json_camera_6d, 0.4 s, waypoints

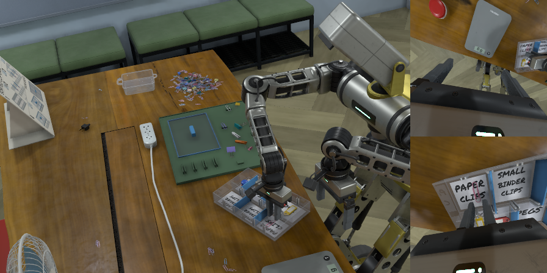R 221 250 1708, 10 82 57, -68 -36 64, 19. L 325 185 1348, 10 81 57, -37 -50 78, 110. Base. Camera 1238, -10 -81 -57
{"right": {"position": [0.221, 0.250, 1.708], "rotation": [-0.727, 0.450, -0.519, -0.680, -0.363, 0.637], "gripper": 0.019}, "left": {"position": [0.325, 0.185, 1.348], "rotation": [-0.922, 0.295, -0.250, -0.372, -0.503, 0.780], "gripper": 0.110}, "base": [0.000, 0.000, 0.000]}

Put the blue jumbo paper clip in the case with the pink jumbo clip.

{"right": {"position": [0.213, 0.194, 1.724], "rotation": [-0.666, 0.486, -0.566, -0.739, -0.323, 0.592], "gripper": 0.022}, "left": {"position": [0.325, 0.185, 1.348], "rotation": [-0.922, 0.295, -0.250, -0.372, -0.503, 0.780], "gripper": 0.110}, "base": [0.000, 0.000, 0.000]}
